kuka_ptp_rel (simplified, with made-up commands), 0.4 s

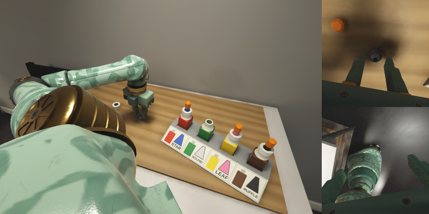R joints 144 70 -113 123 -109 122 -158, 366 -319 267, 0 1 -100, -22 -98 -1, 110. L joints 128 122 -122 123 112 -114 76, 242 521 48, -1 -1 -100, 54 -84 0, 33. Torso joints 314. Base. Head 63 42. Camera 113 75 497, 33 66 -67, 89 -45 0

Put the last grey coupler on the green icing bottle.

R: PTP_REL {A1 0.04, A2 0.00, A3 0.01, A4 -0.01, A5 0.00, A6 0.05, A7 -0.03}
L: PTP_REL {A1 1.73, A2 0.53, A3 -2.45, A4 -0.61, A5 -1.77, A6 0.60, A7 -0.76}
